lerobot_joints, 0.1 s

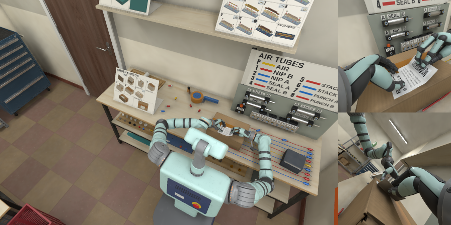R joints 44 33 -16 80 143 -80 -51, 533 -84 130, 4 77 -64, 3 64 77, 0, tips 13 34 105, 18 44 106, 3 45 104. L joints 62 40 -52 108 52 -66 104, 545 -11 119, 7 -59 -81, -99 4 -12, 31, tips 14 -18 104, 18 -61 105, 4 -62 105. Torso joints 219. Base. Camera -352 -103 1323, 55 33 -77, 47 -88 -4
{"right_j1.pos": 43.5, "right_j2.pos": 32.8, "right_j3.pos": -16.4, "right_j4.pos": 79.8, "right_j5.pos": 143.5, "right_j6.pos": -79.7, "right_j7.pos": -50.8, "right_grip.pos": 0, "right_thumb_x.pos": 12.6, "right_thumb_y.pos": 33.8, "right_thumb_z.pos": 104.6, "right_index_x.pos": 17.8, "right_index_y.pos": 43.5, "right_index_z.pos": 105.9, "right_middle_x.pos": 3.1, "right_middle_y.pos": 45.1, "right_middle_z.pos": 104.5, "left_j1.pos": 62.3, "left_j2.pos": 40.5, "left_j3.pos": -52.4, "left_j4.pos": 108.0, "left_j5.pos": 52.4, "left_j6.pos": -66.1, "left_j7.pos": 104.2, "left_grip.pos": 39, "left_thumb_x.pos": 13.9, "left_thumb_y.pos": -17.9, "left_thumb_z.pos": 103.9, "left_index_x.pos": 17.8, "left_index_y.pos": -61.4, "left_index_z.pos": 105.2, "left_middle_x.pos": 4.4, "left_middle_y.pos": -61.8, "left_middle_z.pos": 105.1, "t1.pos": 219.0, "forward.pos": 0.0, "left.pos": 0.0, "turn_left.pos": 0.0}

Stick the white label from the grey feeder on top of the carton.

{"right_j1.pos": 43.7, "right_j2.pos": 32.8, "right_j3.pos": -16.4, "right_j4.pos": 79.6, "right_j5.pos": 143.6, "right_j6.pos": -79.8, "right_j7.pos": -50.7, "right_grip.pos": 0, "right_thumb_x.pos": 14.4, "right_thumb_y.pos": 37.9, "right_thumb_z.pos": 103.5, "right_index_x.pos": 17.5, "right_index_y.pos": 40.9, "right_index_z.pos": 105.4, "right_middle_x.pos": 3.1, "right_middle_y.pos": 44.8, "right_middle_z.pos": 104.3, "left_j1.pos": 62.0, "left_j2.pos": 40.1, "left_j3.pos": -52.8, "left_j4.pos": 107.3, "left_j5.pos": 51.9, "left_j6.pos": -65.9, "left_j7.pos": 104.1, "left_grip.pos": 40, "left_thumb_x.pos": 12.2, "left_thumb_y.pos": -16.7, "left_thumb_z.pos": 104.2, "left_index_x.pos": 17.7, "left_index_y.pos": -61.2, "left_index_z.pos": 105.3, "left_middle_x.pos": 3.1, "left_middle_y.pos": -61.2, "left_middle_z.pos": 105.7, "t1.pos": 218.4, "forward.pos": -0.1, "left.pos": -0.1, "turn_left.pos": 0.0}
